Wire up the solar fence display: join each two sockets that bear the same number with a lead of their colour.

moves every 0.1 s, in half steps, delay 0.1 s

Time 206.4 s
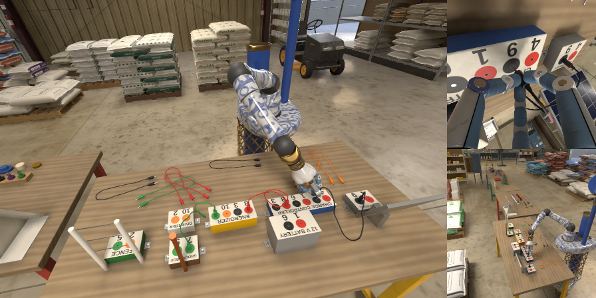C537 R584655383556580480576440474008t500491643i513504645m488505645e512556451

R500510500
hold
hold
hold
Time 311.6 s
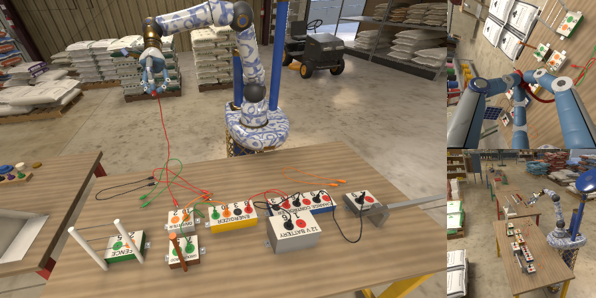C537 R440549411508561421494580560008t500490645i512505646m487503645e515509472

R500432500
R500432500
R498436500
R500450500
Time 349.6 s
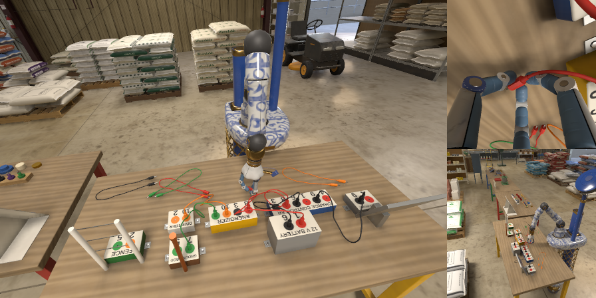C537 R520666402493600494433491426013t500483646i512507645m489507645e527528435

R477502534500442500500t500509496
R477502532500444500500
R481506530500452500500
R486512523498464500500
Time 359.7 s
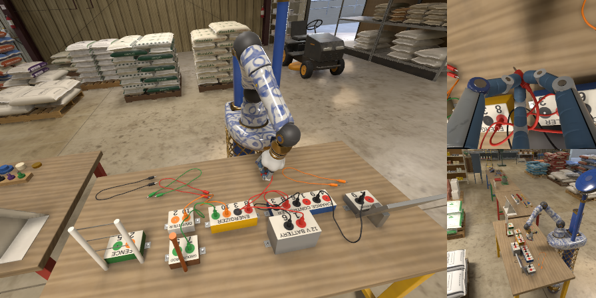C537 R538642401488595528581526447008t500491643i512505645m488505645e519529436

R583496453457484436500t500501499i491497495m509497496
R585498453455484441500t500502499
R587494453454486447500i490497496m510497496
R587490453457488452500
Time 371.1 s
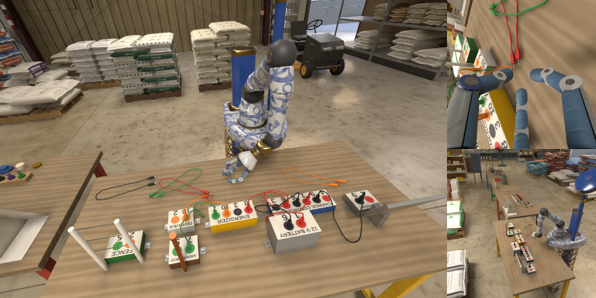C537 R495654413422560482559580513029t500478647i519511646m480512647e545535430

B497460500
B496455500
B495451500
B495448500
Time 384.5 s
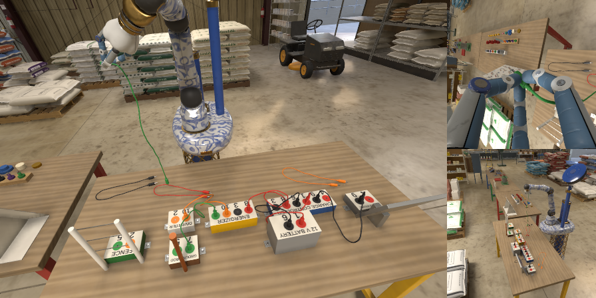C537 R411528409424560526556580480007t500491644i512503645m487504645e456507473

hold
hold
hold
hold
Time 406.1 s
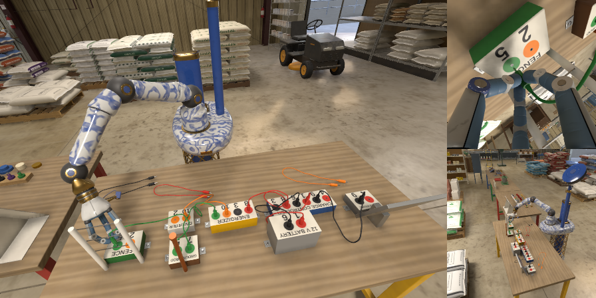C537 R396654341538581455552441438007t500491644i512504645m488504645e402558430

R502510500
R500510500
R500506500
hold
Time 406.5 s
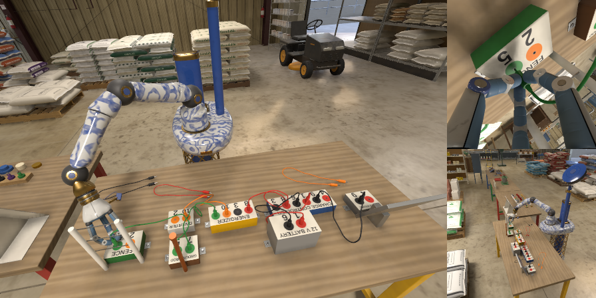C537 R396656341538581456552441438007t500491643i512504645m488504645e402559430

hold
R500506500m509498496
R500508500i489498495
hold
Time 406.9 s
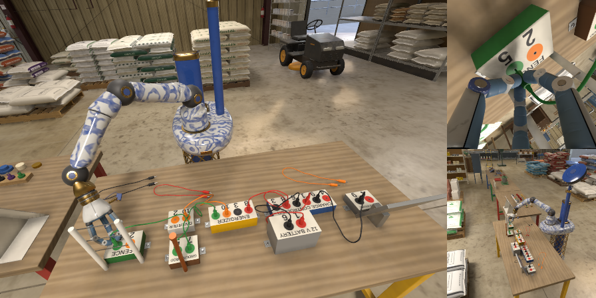C537 R396656341538581455552441438007t500491643i512504645m488504645e402560430

hold
R502498500i491498496
R498488502
R488476510500494502500
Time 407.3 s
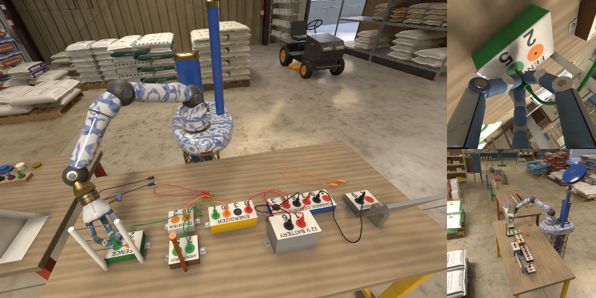C537 R396656341538581455551441438007t500492643i512504645m488504645e401560430

R473466521500484502500
R455468536500476502500
R445478546500470502500
R448492541498474502500
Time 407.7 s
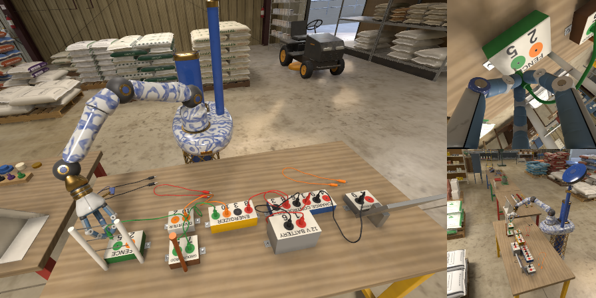C537 R391650346542582460558442443007t500492643i512504645m488504645e400558432

R459502531498480500500
R477510520
R491512508500496500500
hold
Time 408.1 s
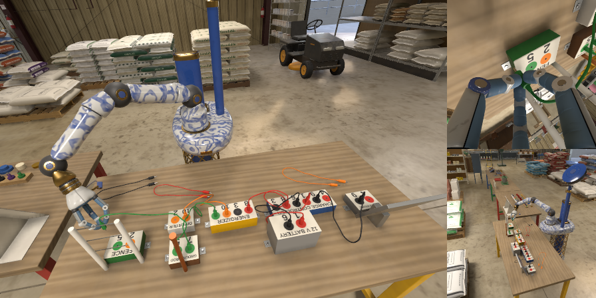C537 R382650353547581465567442453007t500492643i512504645m488504645e395563434

hold
hold
R500528498
R498556498
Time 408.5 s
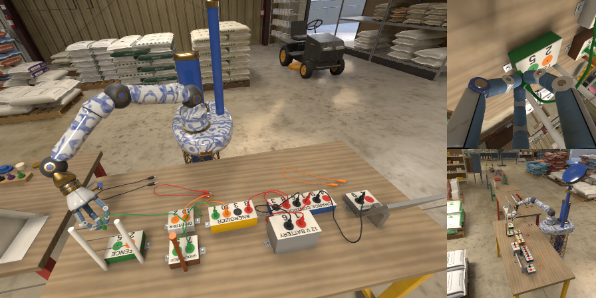C537 R382651353547582466567442453007t500492643i512504645m488504645e395564434

R498558498
R502540498
R506528497
R507522495
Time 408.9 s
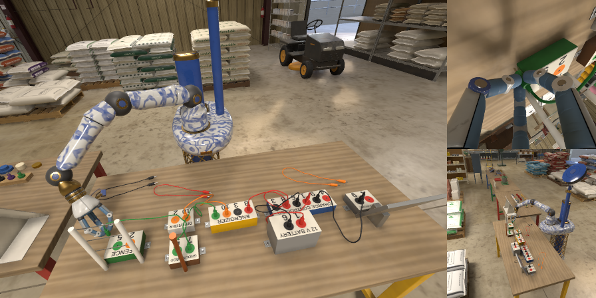C537 R382662353547581466567442453007t500492643i512504645m488504645e394572432

R505516495
R502510498
R500504500
hold
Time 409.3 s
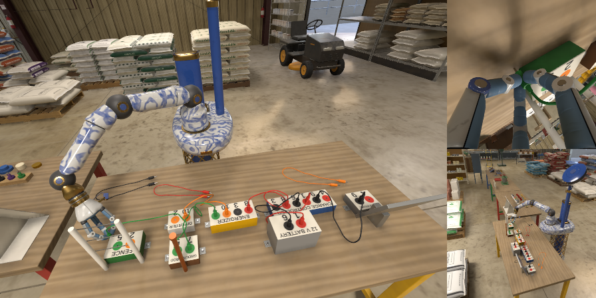C537 R383665352547582466567442453007t500492643i512504645m488504645e394574432

hold
R504502497t500499500i493500497m507499497
R508500497t500497501i495501498m505501498
R509500494t500496502i496501499m504501499
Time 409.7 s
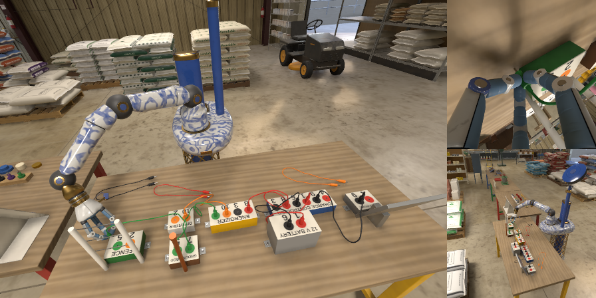C537 R383665352547581466567442453007t500492643i512504645m488504645e394574431

R511502494i497502500m503502500
R513502492t500498501i498503500m502503500
R515504491t500498501m502504501
R513504492i499503500m501503500
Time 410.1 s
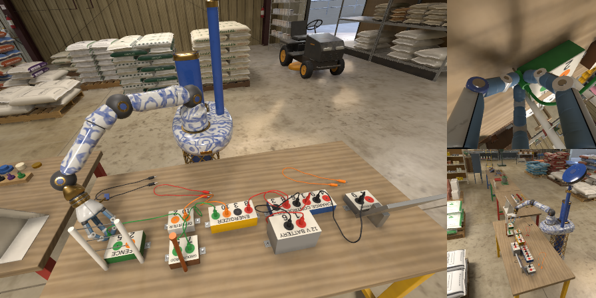C537 R384665351546582466567442453011t500487645i513504645m487504645e394574431

R513502492i500501500m500501500
R515502491i501500500
R515502491m501500500
Rt500504499i499500500
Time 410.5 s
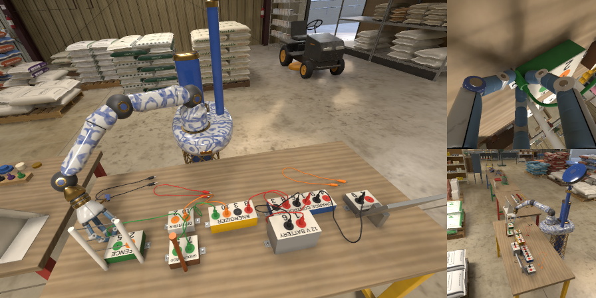C537 R385666350546582466567443453016t500481647i513507646m487506646e395573430

hold
hold
hold
hold
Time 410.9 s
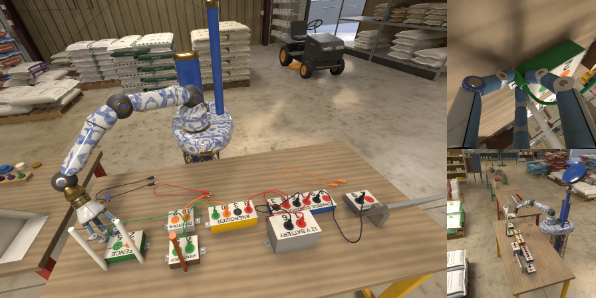C537 R385666350546582466567443453017t500480648i514506646m488506646e395573430

hold
R513502492t500507498i497500499m502500499
Rt500510496i494498497m506498497
hold
hold
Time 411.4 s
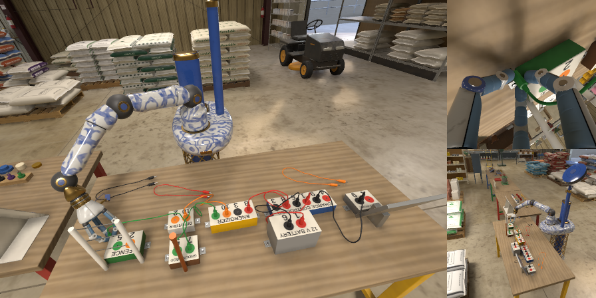C537 R385666350546582466567443453015t500480647i513505645m489505645e395573430

R513502494t500509497m503499499
R511502494
Ri495499498
R511500494
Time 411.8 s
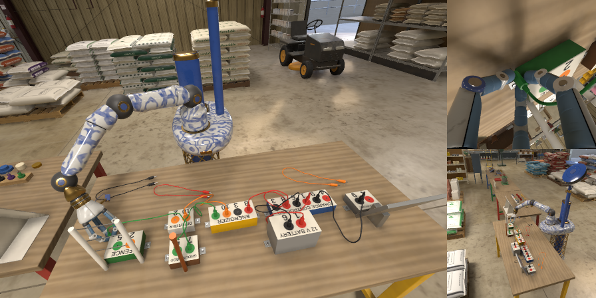C537 R385666350546582466567443453014t500481647i513505645m489505645e395573430

R509500494
R509498494
R508498497t500510497i494498498m505499498
Rt500511496i493497497m506498497
R504498499t500512495i492496496m507497496
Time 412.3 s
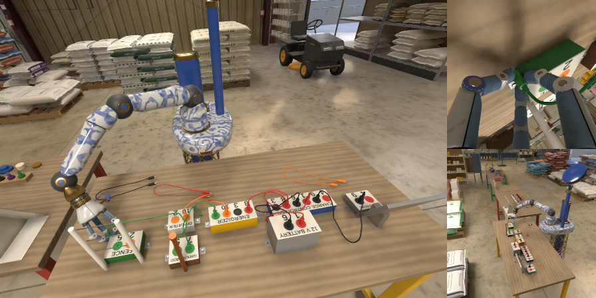C537 R385666350546582466567443453014t500481647i512505645m489505645e395573430

R502498500
R500498502
R498498502i491495495m508497496
R495496505
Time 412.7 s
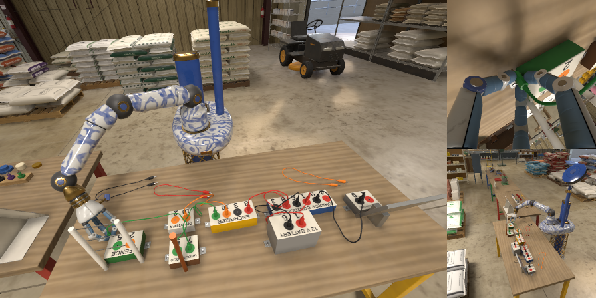C537 R385665351546582466567443453012t500483646i512506645m490505645e395573431

R491494508
R488486510t500507498m508496496
R484480511
R484470511t500505498i490495494m509496495
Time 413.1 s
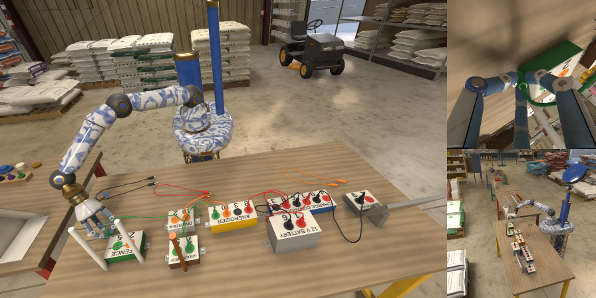C537 R383664352547582466567442453010t500486646i512506645m490505645e394573432

R488466510t500508496i490495495m508496496e505476503
R493476505e504486499
hold
hold
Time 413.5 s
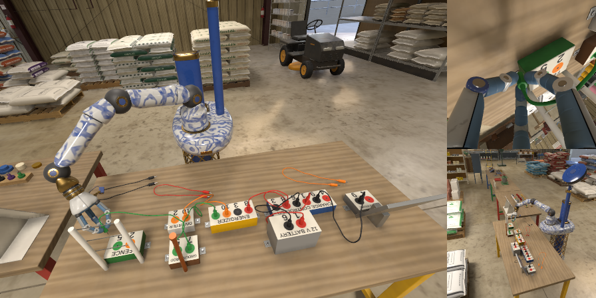C537 R380658354547582466567442453009t500487646i512506645m490505645e394569433

hold
hold
hold
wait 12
R502490500502500500500
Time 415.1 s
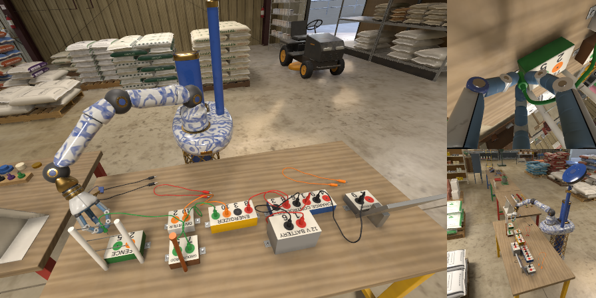C537 R380658354547582466567442453009t500487645i512506646m490505645e394569433

R504480499504504501500t500508496i488493493m511495494
R511470492511514504500t500509496
R520462486521526507500
R532458476530540511500
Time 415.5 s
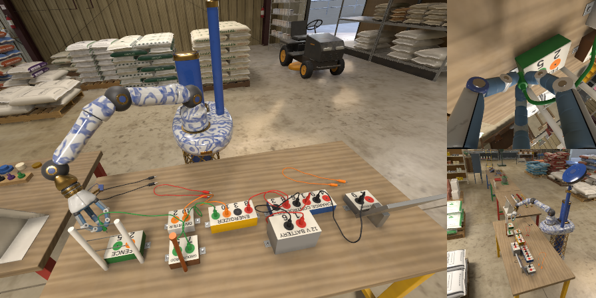C537 R381654353544583467565445448009t500487645i512506646m490505645e396565433

R543456468537554514500i487493493m511494494
R550454461538562518500
R552456459536564518500
R549468463527556518500
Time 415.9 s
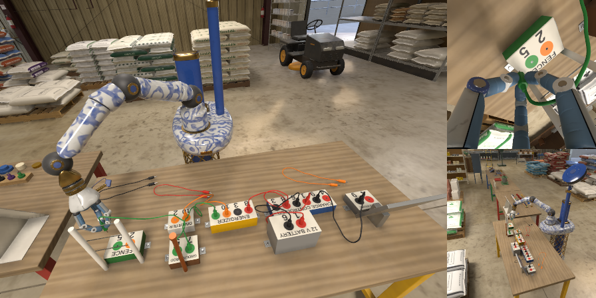C537 R389645347525594476544467416009t500488646i512507646m490504645e412552425

R539486469519544515500
R527508479512528510500
R514530489507514505500
R505540495
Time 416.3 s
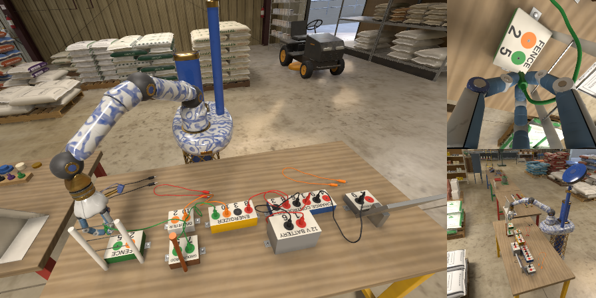C537 R397642341508599485516484403009t500488645i512507646m490504645e427552418

R502540500
R500530502498500502500
R498520502
R500510500500500500500
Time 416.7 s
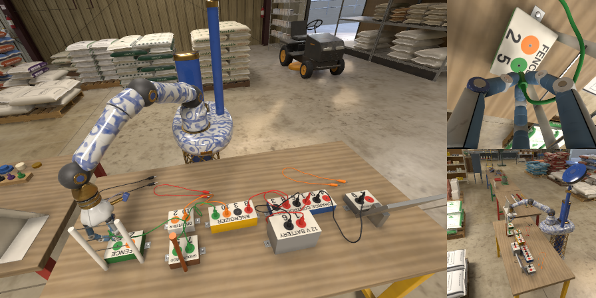C537 R397650340506599486514485402009t500488645i512507646m490504645e428556416

hold
hold
hold
hold
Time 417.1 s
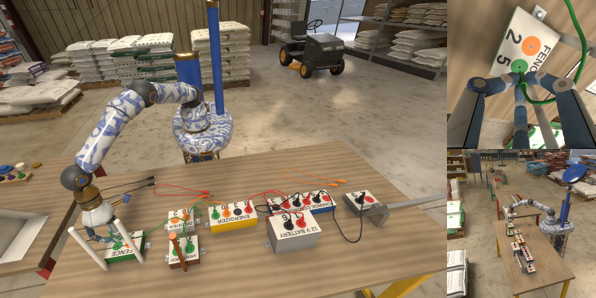C537 R397651340506599486514485402009t500488645i512507646m490504645e427556415

hold
R500508498502500500500t500510495i486491492m513494493
R501518496506500501500i485491491m514494492
R501518496
R500512498
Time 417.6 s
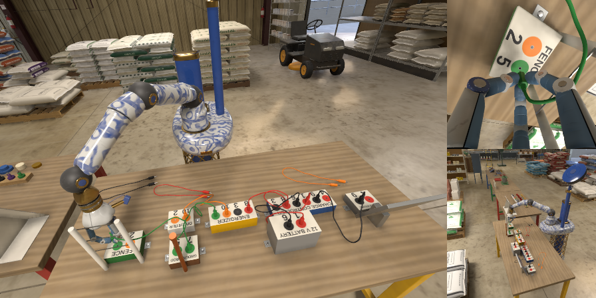C537 R397653340506599488514487402008t500488645i512507646m490504645e427559414

R500508500
R500510500
R500508500
hold
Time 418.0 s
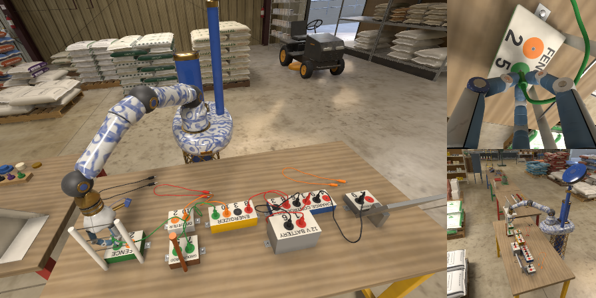C537 R397656339506599488514488402008t500488645i512507646m490504645e427561414

hold
R500508500t500512494i483489489m515493491
R500514500t500513493m516493490
R500512500i482489489
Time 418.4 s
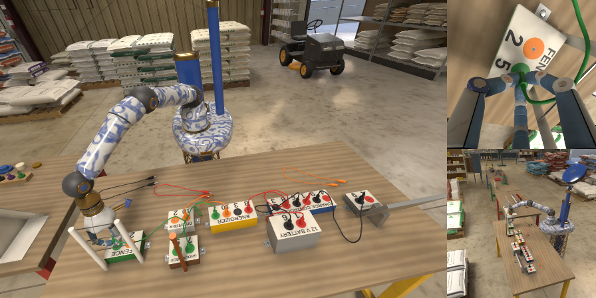C537 R397656340506599488515487402008t500488645i512507646m490504645e427561414

hold
hold
hold
R500502500t500510495i484490491m514494492
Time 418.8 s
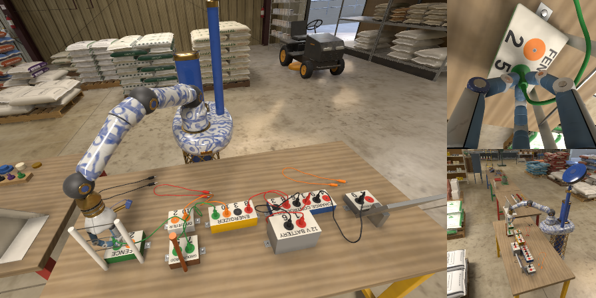C537 R397657340506599488514487402008t500488645i512508646m490504644e427562413

R500500500t500503498i493495496m505499497
Rt500494501i503501500m495504501
R500498500t500491501i506503501m492506502
R500494500502500502500t500491501i507503500m491507502
R500486500505498503500t500495501i506503501m494504502
R502482500507498505500t500499500i502501500m498502500
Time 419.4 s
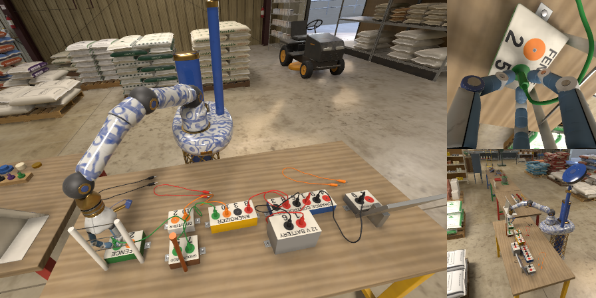C537 R397657340505599489515488402023t500480646i517510646m484509646e427562413

R504480499507498505500
R504482499505498505500m501500500
R500484500505498505500
R500490500
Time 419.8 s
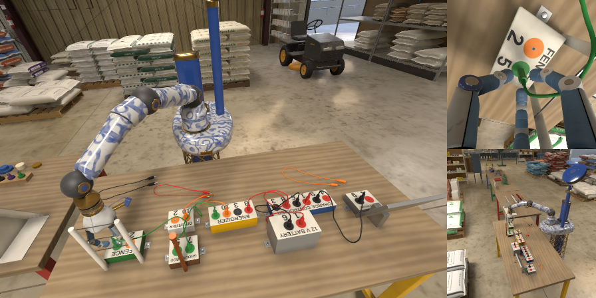C537 R398653340502600493516493402027t500479646i519511646m482511646e429562413

hold
hold
R502498500t500502500i498499500m502498500
Rt500504500i496498500m504497500
R502500500t500504500i496498500m504497500
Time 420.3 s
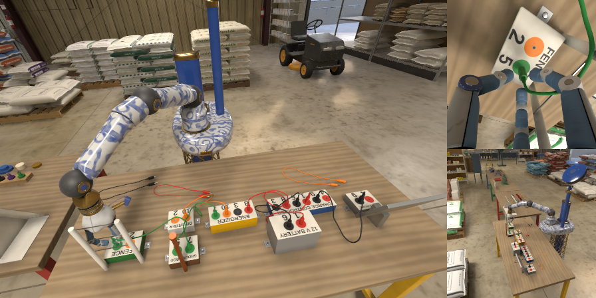C537 R398652340501600495517495402026t500479646i518511646m482510647e430562412

Rt500504500i496498500m505497500
Rt500504500i496498500m505497500
R500502500t500504500i496498500m505497500
R500510500t500504500i496497500m505497500
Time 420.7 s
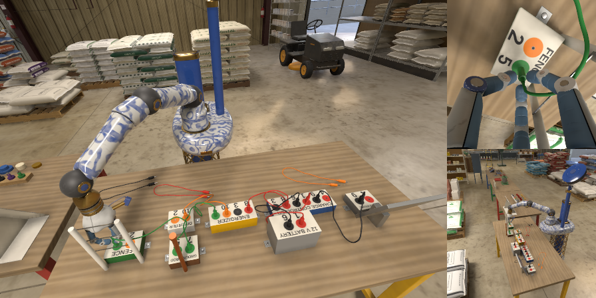C537 R398652339501600495517495402014t500485646i514508647m488507647e430562412

R500516500t500504500i496497500m505497500
R500520500t500504500i496497500m501500499
R502524500t500502500i499500500
R502532502t500505497i491496495m508496496
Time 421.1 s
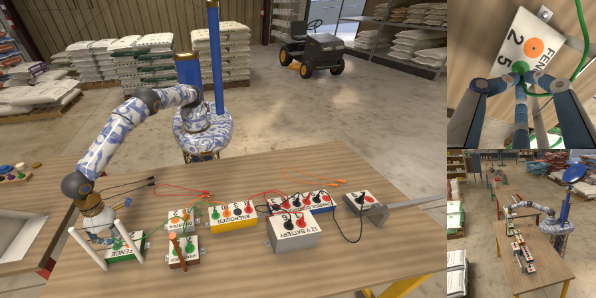C537 R398653339501600494517494402006t500489647i511505647m492504647e430563412

R500536502
R500534502
R502524502i492496497
R504506501
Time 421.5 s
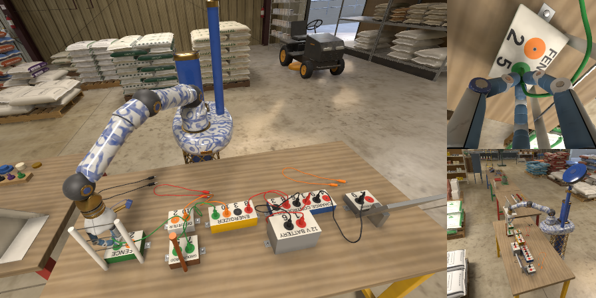C537 R398655339500600494517494402005t500489646i510505646m492503646e430564412

R504490501
R502488502
hold
Rt500505498i492496495m510496494
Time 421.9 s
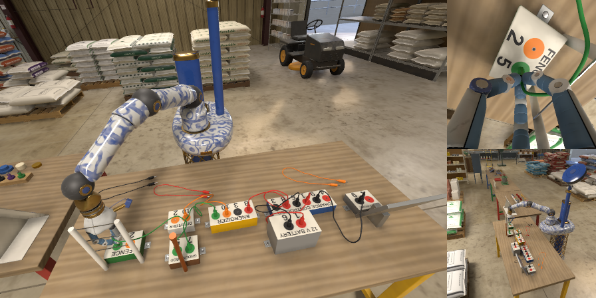C537 R398654339501600495517495402003t500491645i509504646m492503647e430563412

Ri491495495m511495494
R500498500t500506497i490495494m512494493
Rt500507497i489494494m513494493
Ri488494493m514493492
Rt500508496i487493492m515493491
Rt500509495i486492491m517492490
R500500500t500510495i485492490m518491489
Rt500511494i484491489m519491488
Rt500512494i483491489m520490487
Rt500512493i482490488m520490486
R500498502t500509494i485492490m517492488
R502496502t500499498i496499496m505498495
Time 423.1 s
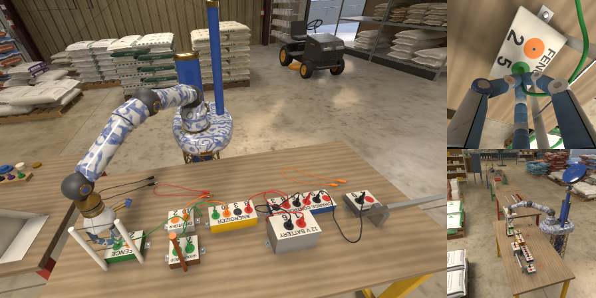C537 R398654339501600495517495402001t500492645i508504646m492503647e430563412

Rt500489501i507505500m493506499
Rt500487502i511507501m489508500
R500496500t500488502i512508502m488509501
Rt500495501m493505501
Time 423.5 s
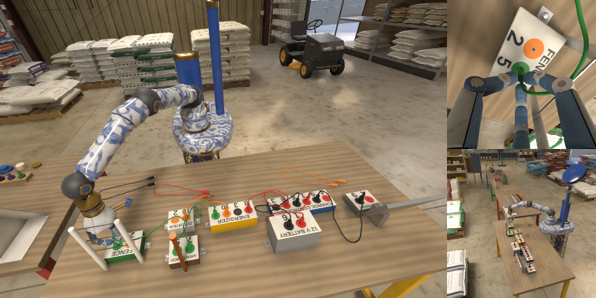C537 R398653339501600495517494402015t500483646i513507645m487507646e430563412

Ri503503500m497501500
Ri501501500
Rm500499500
hold
R500494500
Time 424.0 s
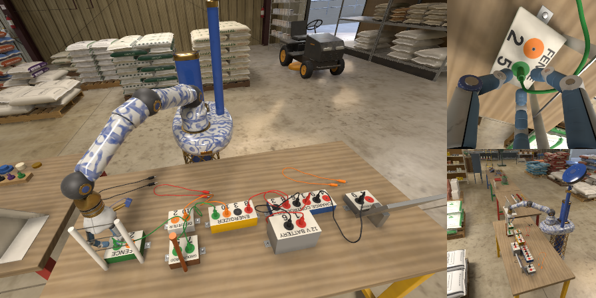C537 R398653339501600495517495402029t500478647i520512647m480511646e430563412

R500484500i499500500
R500468500
R500454502
R504448511501504496500
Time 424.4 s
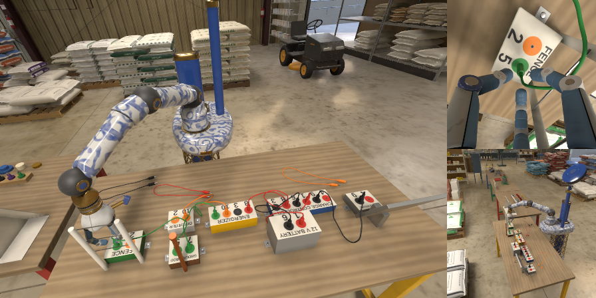C537 R398649339501600494517494402029t500478647i519511646m480511646e430561413

R511452527501512492500
R519466554502522487500
R528486580505532481500
R533500598508542474500
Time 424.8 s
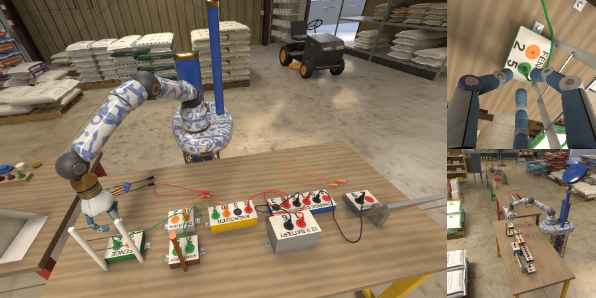C537 R401640348507600495505494400029t500478647i519512647m480511646e431550417

R537508609511548472500
R545514610515552469500
R552516605519554466500
R561520595524558463500
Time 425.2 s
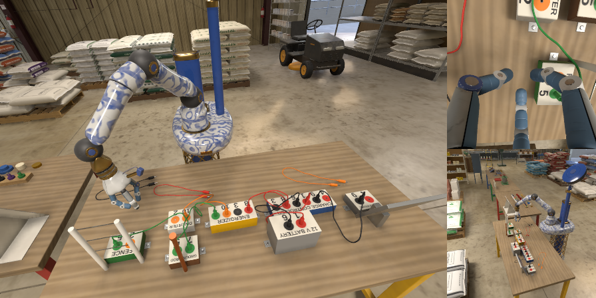C537 R410642370526596496469505405029t500478647i519512647m481511646e430536428

R569522586528562461500
R574522579534562460500
R576522576538560459500
R579524570542556460500
